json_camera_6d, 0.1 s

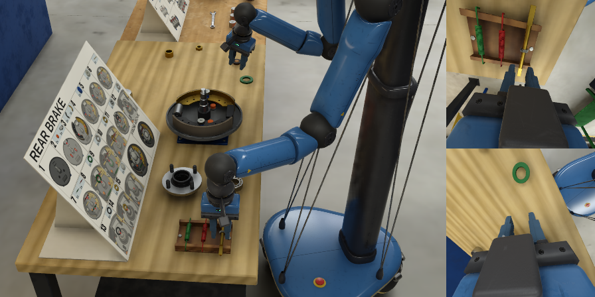R 51 -309 2045, -9 60 79, 86 45 -24, 34. L -6 220 1490, 0 78 63, 100 5 -6, 25. Base. Camera 2038, -1 -78 -63
{"right": {"position": [0.051, -0.309, 2.045], "rotation": [0.501, -0.658, 0.561, 0.860, 0.448, -0.243], "gripper": 0.034}, "left": {"position": [-0.006, 0.220, 1.490], "rotation": [0.081, -0.629, 0.773, 0.997, 0.049, -0.065], "gripper": 0.025}, "base": [0.000, 0.000, 0.000]}

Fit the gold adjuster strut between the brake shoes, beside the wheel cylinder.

{"right": {"position": [0.076, -0.329, 2.095], "rotation": [0.528, -0.718, 0.453, 0.847, 0.406, -0.344], "gripper": 0.034}, "left": {"position": [-0.007, 0.221, 1.490], "rotation": [0.081, -0.629, 0.774, 0.997, 0.048, -0.065], "gripper": 0.025}, "base": [0.000, 0.000, 0.000]}
